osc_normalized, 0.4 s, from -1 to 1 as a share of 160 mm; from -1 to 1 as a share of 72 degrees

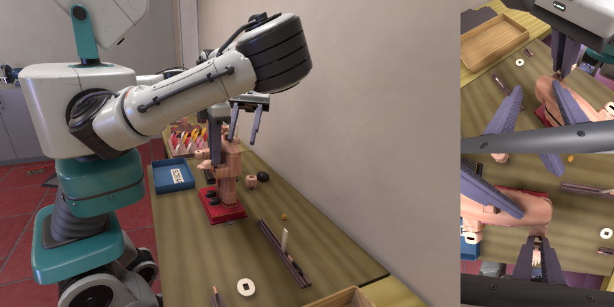R 320 -160 220, 0 0 -100, -24 -97 1, 13. L 412 -162 262, -56 -47 -68, -65 76 1, 57. Base. Camera -1 -704 518, 52 75 -41, 83 -56 1

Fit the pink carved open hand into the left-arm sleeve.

[0.046, -0.009, -0.058, 0.000, 0.000, -0.004, 1.00, 0.000, 0.000, 0.000, 0.000, 0.000, 0.000, 0.11, 0.000, 0.000, 0.000]
